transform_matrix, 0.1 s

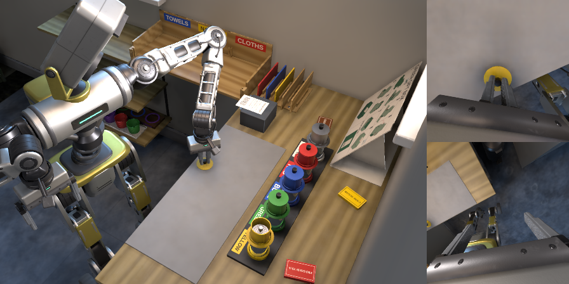R 287 -227 348, 0 0 -100, 0 -100 0, 110. L 222 323 33, 0 0 -100, -47 -88 0, 14. Base. Camera 994 -350 1209, -50 47 -73, 69 72 -2
right matrix: 1.000 0.000 0.000 0.287 0.000 -1.000 0.000 -0.227 0.000 0.000 -1.000 0.348; gripper: 0.110
left matrix: 0.883 -0.470 -0.002 0.222 -0.470 -0.883 0.002 0.323 -0.002 -0.001 -1.000 0.033; gripper: 0.014
base: 0.000 0.000 0.000

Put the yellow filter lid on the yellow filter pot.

right matrix: 1.000 0.000 0.000 0.287 0.000 -1.000 0.000 -0.228 0.000 0.000 -1.000 0.348
left matrix: 0.883 -0.470 -0.001 0.224 -0.470 -0.883 0.002 0.323 -0.002 -0.001 -1.000 0.038; gripper: 0.009
